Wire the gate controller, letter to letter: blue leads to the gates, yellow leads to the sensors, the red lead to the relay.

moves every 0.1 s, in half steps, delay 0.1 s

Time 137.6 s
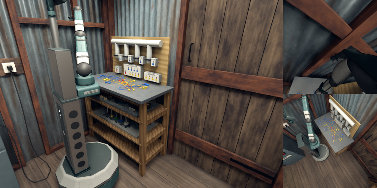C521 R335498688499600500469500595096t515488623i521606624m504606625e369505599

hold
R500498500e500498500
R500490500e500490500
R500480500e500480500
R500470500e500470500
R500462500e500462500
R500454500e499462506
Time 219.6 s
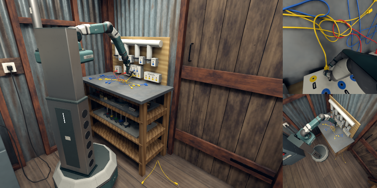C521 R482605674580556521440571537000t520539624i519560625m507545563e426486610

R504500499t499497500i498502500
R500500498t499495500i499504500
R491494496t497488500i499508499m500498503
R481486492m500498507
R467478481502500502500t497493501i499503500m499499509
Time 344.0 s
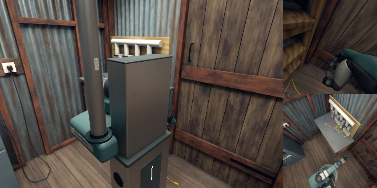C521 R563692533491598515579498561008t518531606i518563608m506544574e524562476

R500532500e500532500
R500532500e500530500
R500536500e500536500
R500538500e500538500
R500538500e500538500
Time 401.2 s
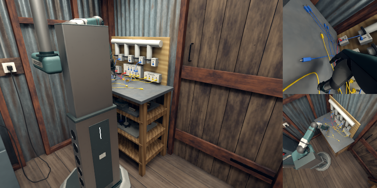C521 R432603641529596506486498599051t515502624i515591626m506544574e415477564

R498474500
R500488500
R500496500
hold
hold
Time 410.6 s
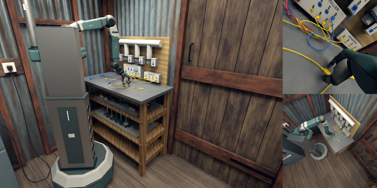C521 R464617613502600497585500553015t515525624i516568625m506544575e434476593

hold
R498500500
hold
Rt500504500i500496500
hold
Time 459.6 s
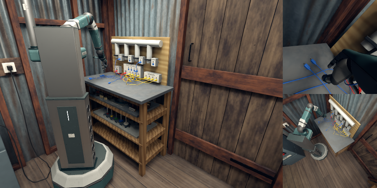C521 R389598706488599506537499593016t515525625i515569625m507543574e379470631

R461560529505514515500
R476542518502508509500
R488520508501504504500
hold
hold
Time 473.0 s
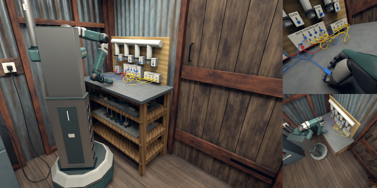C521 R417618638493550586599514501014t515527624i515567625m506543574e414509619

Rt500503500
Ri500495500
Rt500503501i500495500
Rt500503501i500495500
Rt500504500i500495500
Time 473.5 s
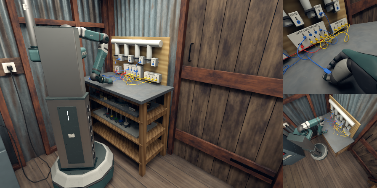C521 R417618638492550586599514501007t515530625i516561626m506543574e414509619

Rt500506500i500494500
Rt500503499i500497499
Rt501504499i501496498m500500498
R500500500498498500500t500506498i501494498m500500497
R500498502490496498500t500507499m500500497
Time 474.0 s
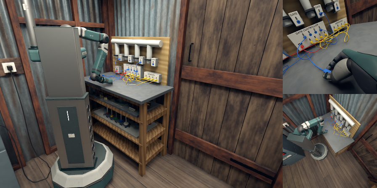C521 R417618638492551586599514501003t515533625i516558626m506543572e414509619

R504496503480492496500i501494499m500500497
R505494505465482493500
R509494506449472490500
R511494508442462484500
R511494508440454482500
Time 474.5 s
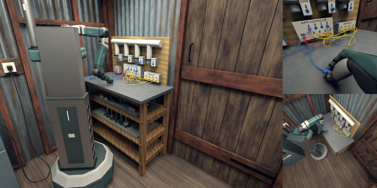C521 R418618638484578561598508516003t515533625i517557626m506543569e415492619

R511494508445448479500
R513496509450442474500
R512498513457438469500
R509498514462434466500
R509500514466434465500
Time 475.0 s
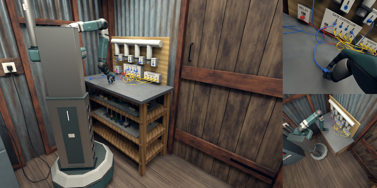C521 R421617639488598513578501563002t515533625i516557626m506543569e413478618

R507500516471434463500
R503502515475434460500
R501504515478434457500
R499504514483434454500
R497506514486436450500
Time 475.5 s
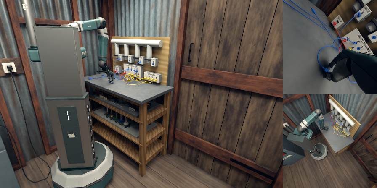C521 R424617642525597494528498596002t515533625i516557626m506543569e409478621

R494508511493440445500t501506498m500500499
R492510509497446442500
R491510506502452441500
R491510504505460446500
R491508502506474458500
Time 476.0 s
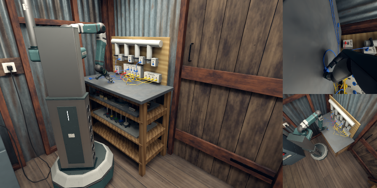C521 R424618645568572514481499598002t515533625i516557626m506544569e406490625

R494506501506484473500
R498504502503492486500
hold
R500502500
hold
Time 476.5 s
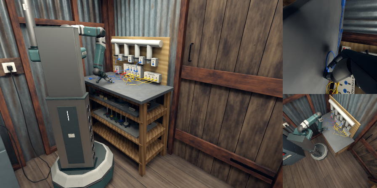C521 R423618646575563521473500596002t515533625i516557626m506544569e405496626

Rt502508498i501494498
Rt502514496i501489496m500500499
Rt503521493i503482493m500501498
Rt503519494i503484494m500500497
Rt503520493i503482493m500500497
Rt503521492i503481492m500500497
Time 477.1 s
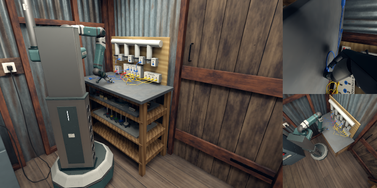C521 R423618646575563521473500596001t516534625i516557626m507544566e405496626

R500500500t503518493i503483493
R500492500t503520493i503482492m500501498
R500478500498498500500t503518494i503483493
R505456503495498497500t502512496i502489496
R513434507493496494500t501510497i501491497
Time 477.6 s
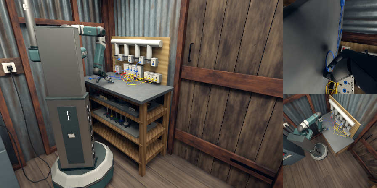C521 R423615645575563521473501596002t516534625i516556625m507545563e405491626

R526416513489498494500
R541408521487498493500
R556410528481496492500
R563418531474492489500
R567440532462482484500
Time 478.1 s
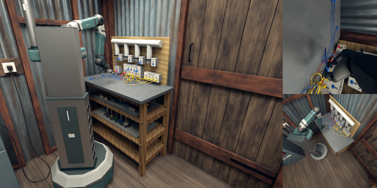C521 R433593651578560516469516594002t516534624i516557626m507545563e404463618

R567464532455474483500t501511497i502489497
R569486534448466483500t501513496i502487495
R571500533448462485500t502515495i503485494
R576510536453466488500t502517494i503484493
R582520539462472494500t502519493i503482493
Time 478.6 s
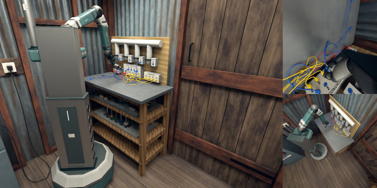C521 R451587660583553514452557567002t516534625i516556626m507545563e406457612

R583526543474482497500t502521493i503481492
R577526544486490499500
R559520539492496498500
R542514533
R526508524t503517494i503483493
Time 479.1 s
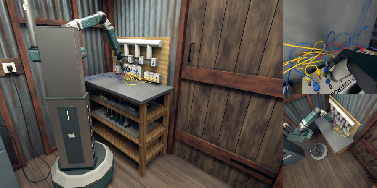C521 R470592671583554515447569550001t515535625i516557626m507545563e413469615

R515504517t502515495i502485494
Rt502509497i501490497m500500499
hold
hold
Rt501510497
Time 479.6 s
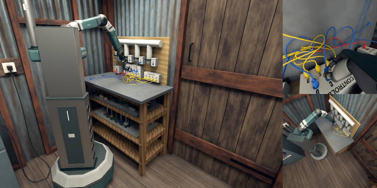C521 R473593674583554515447569550002t516534625i516557626m507545562e413471615

R500500500
R504500503494494501500
R505500505488488500500
R507500507486484499500
R507500507488486500500
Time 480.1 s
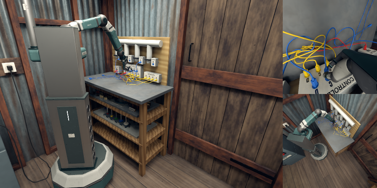C521 R474593674582554517444571543002t515534625i516557626m507545562e414473615

R505500505492492500500
hold
R504500503
R505500505
R505500505
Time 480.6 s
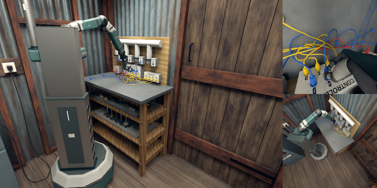C521 R475593676581555518442573536002t515534625i516557626m507545562e414474616

R505500505
hold
Rt501511497i501489496m500500501
Rt502513496i502487495
Rt501515495i502485494
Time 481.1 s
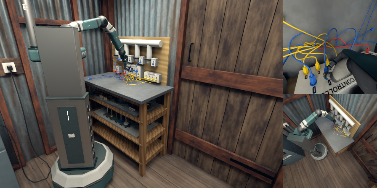C521 R476593676581555518442573536002t516534625i516557626m507545563e414474616

Rt502520493i503481492
R503498505t503529488i505473487
R507498507t503531486i506471485
R517496516
R524494523i506470484
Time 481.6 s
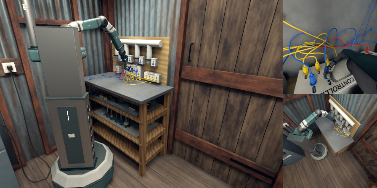C521 R476593677581556518442573536001t517535624i516556626m507545563e414475616

R522496523
hold
hold
hold
hold
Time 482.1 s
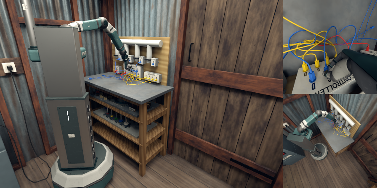C521 R478593678581556518442573536000t519536624i516557626m507545563e414477616

R509498508t499522491i504476489
R505498503t499508497i501492497
R504500503500500500500t500499500i500501500
R500500500t500497500i499502500
R492494498t500495500i499504500
R480486496500498500500t498489500i499511499m500498503
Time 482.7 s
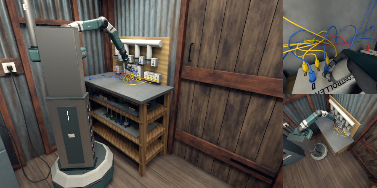C521 R477592678581556518442573536005t519533624i516561626m507545563e414475616

R458478487t497492500i499509499m500499504
R437476479502498500500i500505499m500499508
R415480468505502503500t498499500i500501500m500499507
R397490456507506506500m500500505
R382500447509508508500
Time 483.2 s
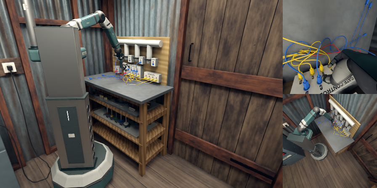C521 R459588671580557520440570539016t516525624i515569625m507543572e407461615

R378506449510512510500i500499500m499501502
R374506468514516513500
R369506490517518518500
R368502516518520522500m500500501
R366500536520522524500
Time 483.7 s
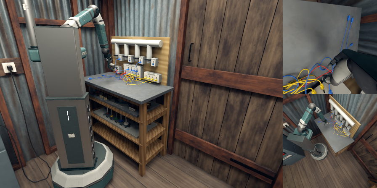C521 R429589664575563517439558554016t516525624i515569625m506544574e397454617

R366500546521524529500
R366500548520524531500
R363498550518524532500
R363498550518522534500
R363500550515524536500
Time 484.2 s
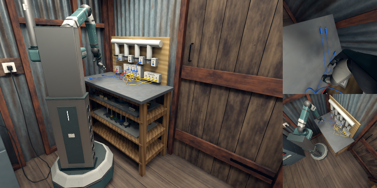C521 R391589676557581515442528576016t516525624i515569625m506543574e375452623

R364504548515522538500
R371520543511520535500
R378540536510516533500
R395562525507512526500
R411574517504508521500
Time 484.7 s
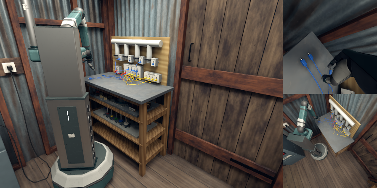C521 R359597685534593515451504587016t516525624i515569625m506543574e359461629

R435564509501504515500
R456544503502502509500
R478520500
R492506500
hold
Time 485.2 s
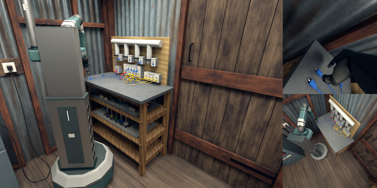C521 R349607686528595515453500588016t516525624i515569625m506543574e354471633

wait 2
R500500500500500500500
R502506500
R504518501
R505530503500502500500
R507542504500504502500
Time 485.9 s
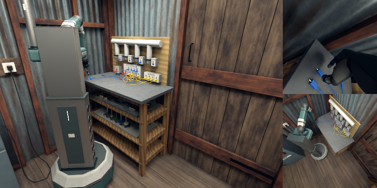C521 R350609686528595515453500588016t516525624i515569625m506543574e354472633

R507542504
R506530501
R502516500
hold
hold
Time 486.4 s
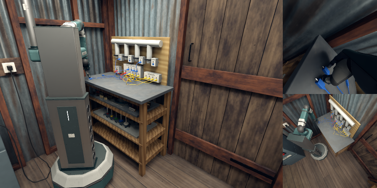C521 R351617687527595514454500589016t516525624i515569625m506543574e355480636

hold
Rt500504500i500496500
hold
Rt499504500i500496500
Rt499503500i500495500
Rt499503500
Rt500503500i500495500
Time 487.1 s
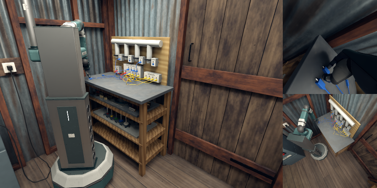C521 R351617687527595514454500589008t515530624i516563625m506543574e355480636

Rt500503500i500495500
Rt500503500i500495500
Rt500504500i501495500
Rt500501500i500497499
Rt501503499i501496498m500500497
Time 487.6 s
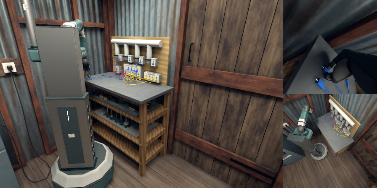C521 R351617687527595514454500589003t515533625i516558626m506544574e355480636

Rt501505498i501495498
R502500500497504504500i501495499m500500497
R502500502496512509500t500505499m500500497
R503500507494526519500
R504500511492542531500
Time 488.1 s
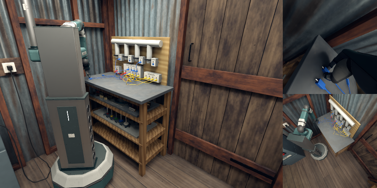C521 R351617687524597511460499592003t515533624i516557626m506544570e355480636

R505500515492554541500
R505500515493564545500
R508502512498566549500
R510502510506566550500
R513504507512566551500
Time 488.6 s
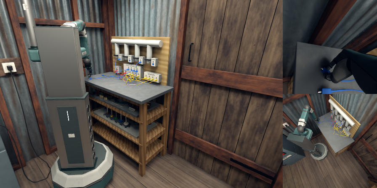C521 R351617690487599503513499599003t515533624i516557626m506544569e359482636

R513504505518562551500
R512506502526558552500
R510510500536554554500
R511512496540546553500
R511512496543538550500
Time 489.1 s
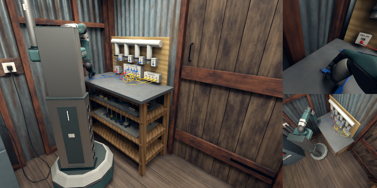C521 R352617693452579539562498578003t515533624i516557626m506544569e362493638

R509512498539526541500
R505510497529516528500
R505506497517510518500
hold
hold
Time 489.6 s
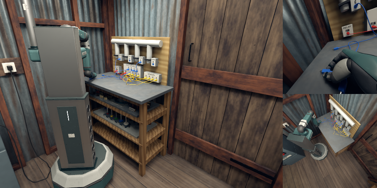C521 R353618693443551565576501565003t515533624i516557626m506544569e362506637

R500500500502500498500
hold
R500500500500500500500
Rt501510497i501491497m500500499
Rt502517495i502485494m500500498
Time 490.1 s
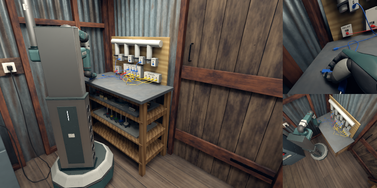C521 R353618693443550565576500565002t515533624i516557626m506544569e362506637

Rt502521493i503480492m500500497
Rm500500497
Rm500500497
Rm500500497
R500496500
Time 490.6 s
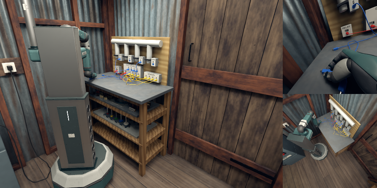C521 R353618693443550565576500565001t515534624i516556626m506544565e362506637

R500484500500500502500
R504464501499502506500t503520493m500501499
R510440500496506509500
R524422495494510511500
R540406492493516515500
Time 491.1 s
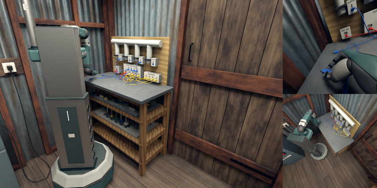C521 R356606692444549567578506562001t516534624i516556626m506545563e364493638

R560404486492522521500
R578412479491528525500
R594434468492534529500
R608460459491542533500
R618482453490546537500
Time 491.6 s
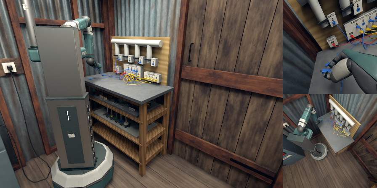C521 R378587686453542577588530537001t516534624i516556626m506545563e376470632

R623494449490550537500
R625502446492552537500
R628502444494554538500
R627502446496556538500
R627502446497558536500
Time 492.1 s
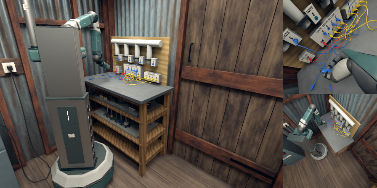C521 R410586673480535591579561493001t516534624i516556626m506545563e394464623

R628504453499556535500
R629508467500550529500
R629514490499544524500
R628520512500536518500
R621522527500528512500
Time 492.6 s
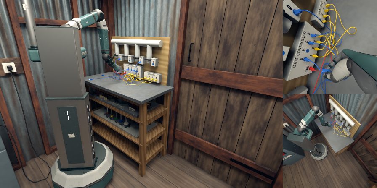C521 R444589669511534593551578465001t516534624i516556626m506545563e409464615

R609522535500520508500
R589518536501514506500
R564514536499508504500
R543510529
R527506520
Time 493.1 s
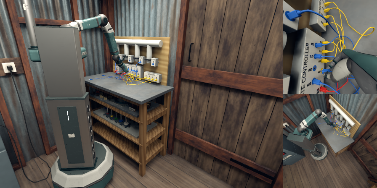C521 R465593678520535592543581460001t516534624i516556626m506545563e415473614

R514502509t502520493i504479491
hold
hold
hold
R504500503497500504500
R505500505494502507500
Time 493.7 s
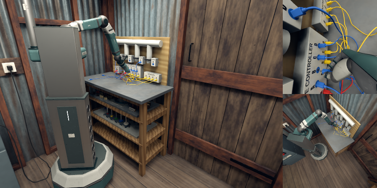C521 R466593680520535591543581459002t516534624i516556626m506545563e415474614

R509500508492502509500
R507500507493500507500
R505500505495500505500
hold
R504500503
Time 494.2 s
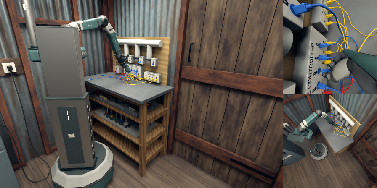C521 R468594681519541589538581455002t516534624i516556626m506545563e415474614

R505500505
R505500507
R505500505
hold
hold
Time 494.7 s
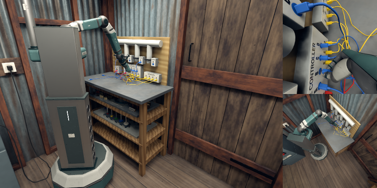C521 R469594682519542589537581454001t515534624i516556626m506545563e415474614

R501500504
hold
Rt503524491i505476489
R503498505t504530487i506470485
R506496509i506470484
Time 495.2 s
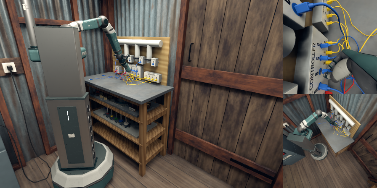C521 R469594682519542589537581454001t515534624i516556626m506545563e415474614

R512494521t504531486i506469484
R516494530
R517494528
hold
hold
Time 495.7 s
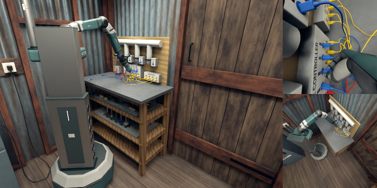C521 R470593684518543589537581454000t511537623i516557626m506545563e416476615

R510494520503498496500
hold
hold
R506496520t508529487i507466482
hold
